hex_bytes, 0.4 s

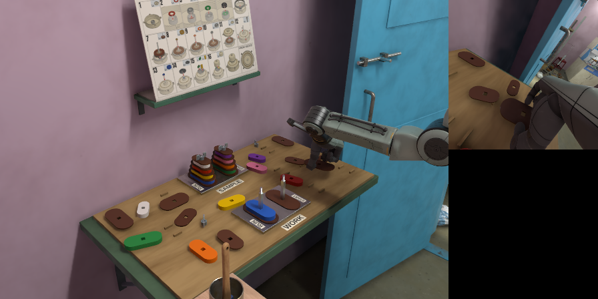R 318 722 1258, -11 99 11, 72 1 69, 29, tips 22 23 130, 22 89 131, 8 52 83, -13 49 73. Base. Camera 777, -1 46 89, 100 2 0

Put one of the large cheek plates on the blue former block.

8203D65F480B80E833E118008287F28017DA7F48007FD7E580080D7E8800800800
